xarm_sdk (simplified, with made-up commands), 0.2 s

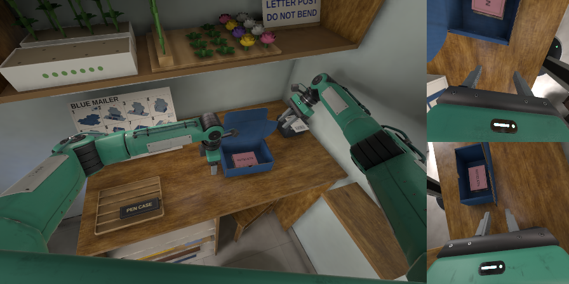R 770 -268 161, -14 53 -84, 97 25 0, 33. L 560 39 113, 1 0 -100, -96 -28 0, 74. Base. Camera 136 4 744, 65 4 -76, 7 -100 0
right.set_servo_cartesian([770.0, -268.1, 160.8, -180.0, -33.1, 104.8])
right.set_gripper_position(258)
left.set_servo_cartesian([560.4, 39.3, 113.1, -179.7, -0.3, -73.9])
left.set_gripper_position(568)
base.move(0.0, 0.0, 0.0)

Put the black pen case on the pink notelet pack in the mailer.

right.set_servo_cartesian([770.0, -267.6, 160.9, -180.0, -33.0, 104.7])
left.set_servo_cartesian([532.8, 85.0, 106.2, -180.1, 0.1, -73.2])
